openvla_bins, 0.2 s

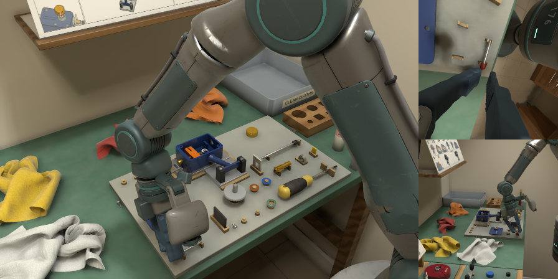R -69 222 765, 19 92 34, 53 20 -82, 16. Base. Camera 695, 0 -80 -60

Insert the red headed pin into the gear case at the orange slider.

128 132 132 128 128 128 46 128 128 128
